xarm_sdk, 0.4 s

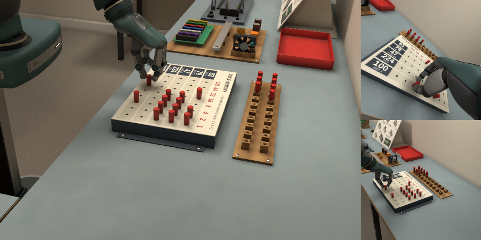R 453 -98 56, 0 0 -100, 96 -28 0, 4, tips 16 34 124, 18 59 125, 7 45 63. Camera 630 -936 447, -11 86 -51, 99 15 4
arm.set_servo_cartesian([453.1, -97.6, 55.8, 179.9, 0.1, 74.0])
arm.set_gripper_position(32)
arm.move_thumb(16.0, 33.7, 123.9)
arm.move_index(18.0, 59.5, 125.3)
arm.move_middle(6.6, 45.1, 63.2)

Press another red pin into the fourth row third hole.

arm.set_servo_cartesian([507.8, -97.0, 79.4, 179.8, 0.0, 75.8])
arm.set_gripper_position(31)
arm.move_thumb(16.1, 33.9, 123.8)
arm.move_index(17.0, 60.7, 125.3)
arm.move_middle(6.6, 44.1, 68.2)
